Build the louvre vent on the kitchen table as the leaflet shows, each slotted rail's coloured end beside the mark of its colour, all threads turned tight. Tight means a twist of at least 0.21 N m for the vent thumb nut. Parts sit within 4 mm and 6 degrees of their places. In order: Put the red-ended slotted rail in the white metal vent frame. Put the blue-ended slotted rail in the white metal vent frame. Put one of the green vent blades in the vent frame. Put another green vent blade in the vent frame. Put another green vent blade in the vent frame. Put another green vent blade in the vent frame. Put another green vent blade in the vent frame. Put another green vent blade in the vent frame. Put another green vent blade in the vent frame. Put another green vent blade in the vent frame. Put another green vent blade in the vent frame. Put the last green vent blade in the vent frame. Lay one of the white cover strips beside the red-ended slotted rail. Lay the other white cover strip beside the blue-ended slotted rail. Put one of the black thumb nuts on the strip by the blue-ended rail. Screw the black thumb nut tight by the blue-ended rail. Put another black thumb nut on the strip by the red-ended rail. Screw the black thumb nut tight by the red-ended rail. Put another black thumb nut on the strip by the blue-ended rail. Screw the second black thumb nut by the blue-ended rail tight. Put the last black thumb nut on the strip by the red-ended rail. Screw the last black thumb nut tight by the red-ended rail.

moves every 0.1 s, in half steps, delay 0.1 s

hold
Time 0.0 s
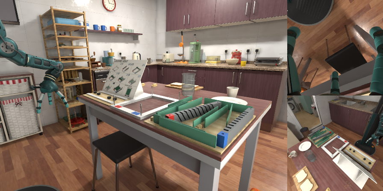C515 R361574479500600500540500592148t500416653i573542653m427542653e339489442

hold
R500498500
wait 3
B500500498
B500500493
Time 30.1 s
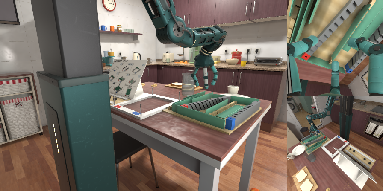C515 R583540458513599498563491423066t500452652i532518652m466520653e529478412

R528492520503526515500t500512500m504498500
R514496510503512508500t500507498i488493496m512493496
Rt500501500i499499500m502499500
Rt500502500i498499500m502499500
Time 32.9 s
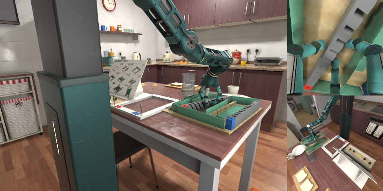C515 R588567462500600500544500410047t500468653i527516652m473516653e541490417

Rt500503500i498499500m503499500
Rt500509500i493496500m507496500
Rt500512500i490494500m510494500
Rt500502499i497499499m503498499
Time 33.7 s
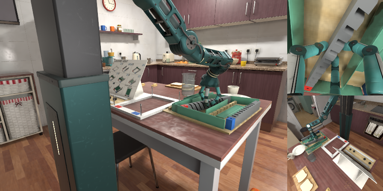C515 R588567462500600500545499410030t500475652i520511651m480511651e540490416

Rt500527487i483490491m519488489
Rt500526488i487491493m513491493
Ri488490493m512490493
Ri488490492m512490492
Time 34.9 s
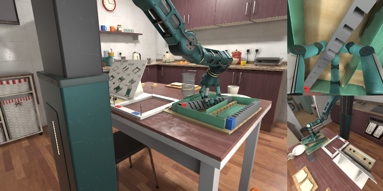C515 R588566462500600500539500408021t500473653i513507648m488507648e539491416

R500460500i492486493m508486493
R500450500i492485493m508486493
R499442498i492485493m508485493
R496440501i493485493m507485493
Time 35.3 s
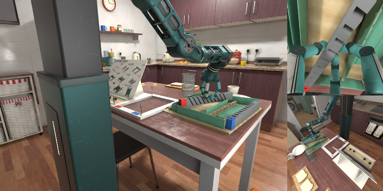C515 R588559462500600500539500408021t500473652i513508648m488507648e538493415

R481438508500498500500i493485494m507485494
R459442518503496501500i494485494m506485494
R429462532503492501500t500528485i494484494m506485494
R405484539501490502500i494484494m505485494
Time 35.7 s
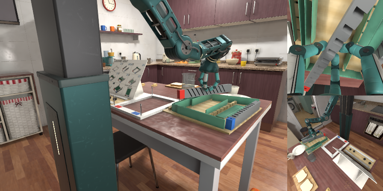C515 R585547464500600501540501408021t500473652i513508648m487507649e534495415

R394498544502488503500i495484494m505484494
R394498547504488502500t500529485i495484494m504484494
R395500545504488502500i496484494m504484494
R395498545504488502500i496484494m504484494
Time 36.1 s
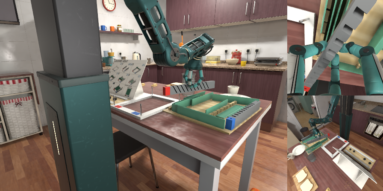C515 R564545473499600503547503412021t500473652i513508649m487507649e523502415

R395498545504490502500i496484494m504484495
R395498545504490502500i495484495m504484495
R396500543502488503500i496484495m504484495
R395498546502488503500i496484494m504484494
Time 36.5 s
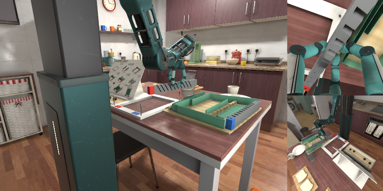C515 R543545482498600505554505416021t500473652i513508648m487507649e512505416

R395498545503488505500t500529484i495484494m504484494
R397498544505488504500i495484494m504484494
R396498543505488504500i496484494m504484495
R394498544504490502500i496484494m504484495
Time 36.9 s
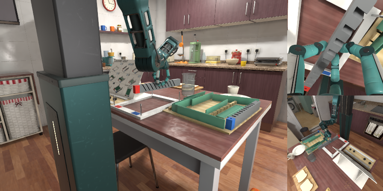C515 R521545491496600506561507421021t500474652i513508648m487507648e504507418

R395498545504490502500i496484494m504484495
R397498544504488502500i496484495m504484495
R401498544503488505500i496484495m504484495
R412500539502490503500i496484495m504484495
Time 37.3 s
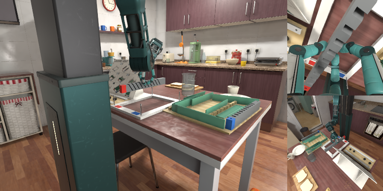C515 R500545500494600508567510426021t500474652i513508648m487507649e498506421

R439510525502494503500i496484495m504484495
R469520512i496484495m504484495
R491516504i496484495m504484495
Ri496484494m504484494
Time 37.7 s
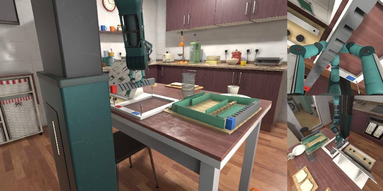C515 R486547506492599508570511429021t500474652i514508648m487508649e494505424

Ri496484494m504484494
Ri496484494m504484494
R500500500i496484495m504484495
R500504500498500497500i496484495m504484495
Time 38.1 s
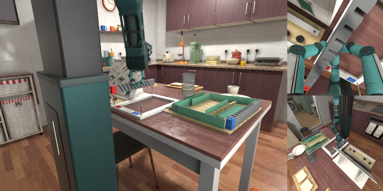C515 R486548506492599509570512430021t500474652i514508648m487507648e494505424

R500508500495500493500i496484495m504484495
R500508500i496484495m504484495
R500508500498500497500i496484495m504484495
R499508498i496484495m504484495
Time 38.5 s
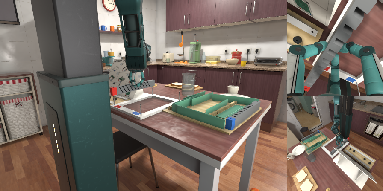C515 R486550506495600507570508429021t500474652i514508648m487507649e493505425

R499508498500500500500i496484495m504484495
R501510497i496484495m504484495
R502508499i496484495m504484495
R500508500i496484495m504484495
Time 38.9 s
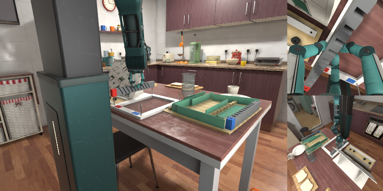C515 R486552506495600506570508429021t500474652i514508648m487508649e493505425

R500508500i496484495m504484495
R500506500i496484495m504484495
R500504500i496484495m504484495
Ri496484495m504484495
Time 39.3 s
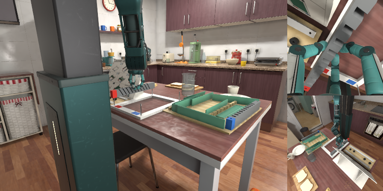C515 R486554506495600506570508429021t500474652i514508648m487508649e493505425

R500500500i496484494m504484494
R500500500i496484494m504484494
R500502500i496484495m504484495
R500504500i496484495m504484495
Ri496484495m504484495
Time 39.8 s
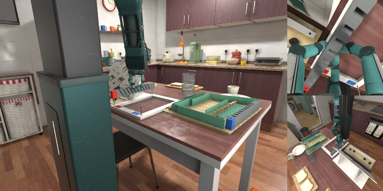C515 R486554506495600506570508429021t500474652i514508648m487507648e493505425

R501502497i496484495m504484495
Ri496484495m504484495
Ri496484495m504484495
Ri496484495m504484495
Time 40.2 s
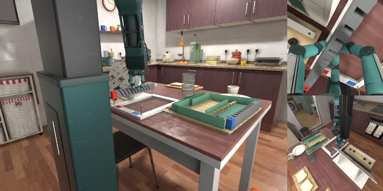C515 R486555506495600506570508429021t500474652i514508648m487508649e493505424

Ri496484495m504484495
R500508500i496484495m504484495
R500518500i496484495m504484495
R500526500i496484495m504484495
R500528500i495484494m504484494
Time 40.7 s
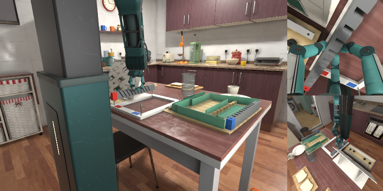C515 R486558506495600506570508429021t500474652i514508648m487508649e493505424

R500530500i495484494m504484494
R500530500i496484495m504484495
R500524500i496484495m504484495
R500516500i496484495m503484495
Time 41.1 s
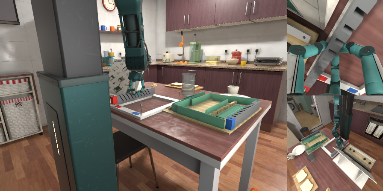C515 R486564506495600506570508429021t500474652i514508648m487507649e493505424

Ri496484495m504484495
Ri496484495m504484495
Ri495484495m504484495
R499500498i495484495m504484495
Rt500523489i494491496m505492496
Rt500508497i499496499m501496499
R500500500t500499500i501500500m499500500
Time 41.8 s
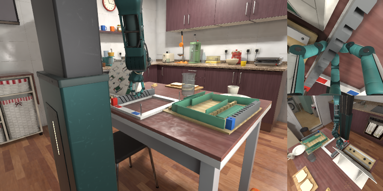C515 R486566506495600506570508429022t500472652i514508649m487508649e493505424

Rt500499500i501501500m499501500
Rt500499500i502501500m498501500
Rt500499499i503502500m497501500
Rt500496499i508504501m492504501
Ri511507503m488507503
Rt500497500i511507503m489507503
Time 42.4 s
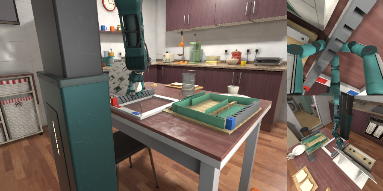C515 R486566506495600506570508429033t500468652i519511649m482510649e493505424

Rt500501501i507504503
hold
hold
hold
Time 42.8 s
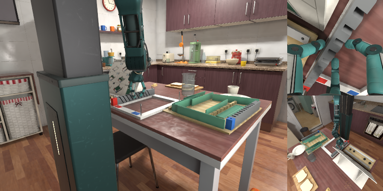C515 R486566506495600506570508429047t500468653i528516652m473516652e493505424

Rm500500501
hold
R500498500
R500486500
R502468499
R513448491499504498500
R529440482499508498500t500499500m499500500
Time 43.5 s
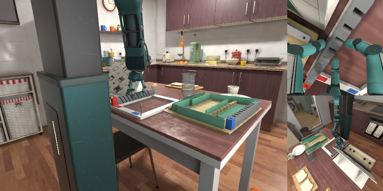C515 R486563506495600506570508429047t500468653i528516653m473516653e493505424

R559458466499514498500
R584484452498520497500
R598500445498524494500
R600502443498524494500
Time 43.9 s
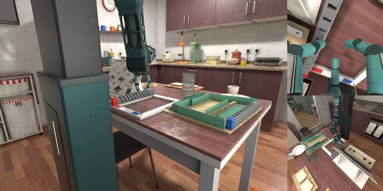C515 R494554501496600506565507424048t500467653i528516653m472516653e496507419

R600502443498524494500
R600500443497524495500
R599500446498524494500
R598500445498524494500
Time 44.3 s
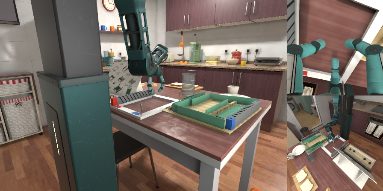C515 R517554488501600506549504413048t500467653i528516653m472516653e499510411

R598502445497524495500
R598500445497524495500
R598500445497524495500
R598500445497524495500
